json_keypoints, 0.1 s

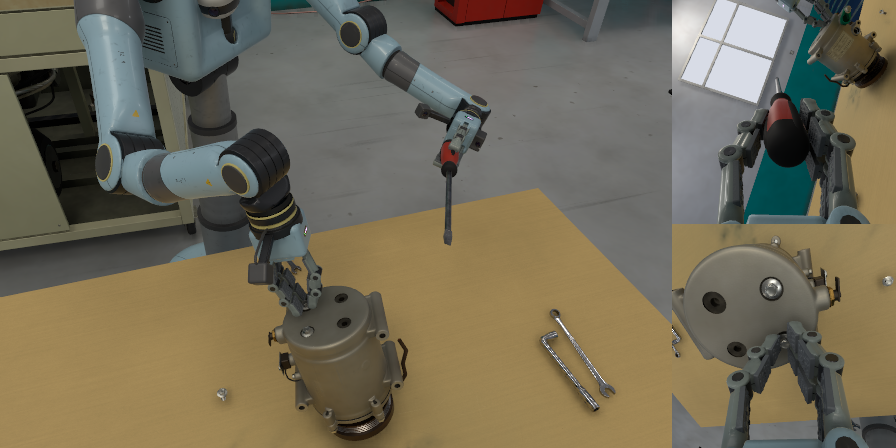R 569 -492 221, 27 2 -96, -89 -38 -26, 7. L 638 -84 253, 11 -98 14, -22 -17 -96, 30. Camera 851 -938 824, -35 67 -65, 88 47 1
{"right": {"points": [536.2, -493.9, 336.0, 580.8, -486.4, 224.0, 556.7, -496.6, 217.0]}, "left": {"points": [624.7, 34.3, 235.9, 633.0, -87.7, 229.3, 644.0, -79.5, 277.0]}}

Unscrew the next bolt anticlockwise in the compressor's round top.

{"right": {"points": [535.5, -493.5, 336.2, 581.2, -474.2, 224.9, 556.2, -507.6, 216.9]}, "left": {"points": [624.5, 34.3, 236.1, 635.9, -85.4, 243.7, 640.6, -81.8, 263.9]}}
